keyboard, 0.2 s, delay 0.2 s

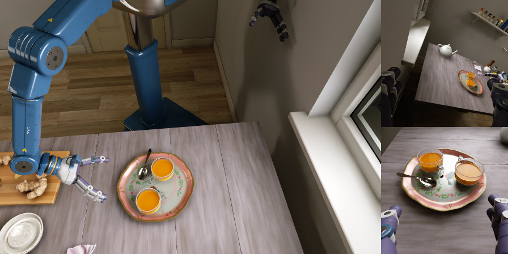R -298 781 384, 77 64 6, 13 -6 -99, 126, tips 0 -75 146, 12 74 147, -12 74 147. L 297 528 877, -11 28 -95, -92 -39 -1, 126, tips 0 75 145, 12 -74 147, -12 -74 147. Camera 880, 0 79 61, 100 0 0

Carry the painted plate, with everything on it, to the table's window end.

R> d1 f4 w1 L> a27 f11 s19 i7 e6 l2
